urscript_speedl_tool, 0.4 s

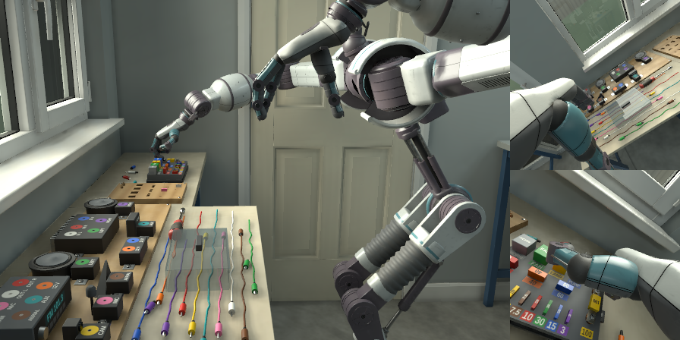R -343 444 1887, -2 100 -1, -100 -2 3, 0, tips 116 60 78, 26 83 138, 9 54 93. L 85 118 921, 0 100 0, 100 0 -1, 119, tips 22 14 152, 30 -130 154, 6 -130 154. Base. Camera 487, 0 25 97, 100 0 0

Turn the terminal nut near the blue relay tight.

speedl(in_tool([0.021, 0.000, 0.001, -0.01, -0.05, 1.72]), a=5) # right
rq_move(255) # right
set_thumb([0.000, 0.000, 0.000]) # right
set_index([0.000, 0.000, 0.000]) # right
set_middle([0.000, 0.000, 0.000]) # right
speedl(in_tool([0.000, 0.000, 0.000, 0.00, 0.00, 0.00]), a=5) # left
rq_move(0) # left
set_thumb([0.000, 0.000, 0.000]) # left
set_index([0.000, 0.000, 0.000]) # left
set_middle([0.000, 0.000, 0.000]) # left
set_base([0.001, -0.001, -0.002])
